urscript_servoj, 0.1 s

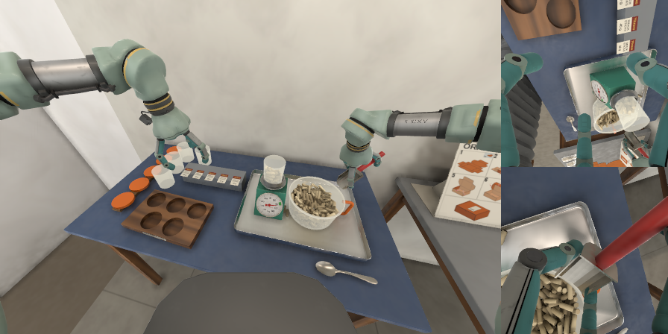R joints 117 43 -129 96 -127 89 -4, 585 -384 956, 28 -38 -88, -86 -51 -5, 88, tips 0 -11 147, 67 41 145, -54 42 145. L joints 120 40 -107 98 -96 95 33, 514 183 1069, 10 -15 -98, 99 13 9, 96, tips 0 56 147, 48 -28 147, -49 -28 147. Torso joints 323. Base. Head 0 40. Camera 112 -1 1367, 76 0 -65, 0 -100 0
servoj([2.0354, 0.7561, -2.2504, 1.6693, -2.2163, 1.5484, -0.0713]) # right
rq_move(96) # right
set_thumb([0.000, -0.011, 0.147]) # right
set_index([0.067, 0.041, 0.145]) # right
set_middle([-0.054, 0.042, 0.145]) # right
servoj([2.1026, 0.7010, -1.8648, 1.7184, -1.6751, 1.6667, 0.5750]) # left
rq_move(83) # left
set_thumb([0.000, 0.056, 0.147]) # left
set_index([0.048, -0.028, 0.147]) # left
set_middle([-0.049, -0.028, 0.147]) # left
set_torso([0.323])
set_base([0.000, 0.000, 0.0000])
set_head([-0.0003, 0.6991])

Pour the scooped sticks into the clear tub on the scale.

servoj([2.0384, 0.7481, -2.1955, 1.7056, -2.2450, 1.6294, -0.0735]) # right
rq_move(123) # right
set_thumb([0.000, 0.012, 0.133]) # right
set_index([0.066, 0.031, 0.146]) # right
set_middle([-0.048, 0.021, 0.147]) # right
servoj([2.0998, 0.7026, -1.8651, 1.7212, -1.6767, 1.6632, 0.5776]) # left
rq_move(82) # left
set_thumb([0.000, 0.056, 0.146]) # left
set_index([0.049, -0.028, 0.147]) # left
set_torso([0.325])
set_base([0.000, 0.000, 0.0002])
set_head([0.0011, 0.6991])
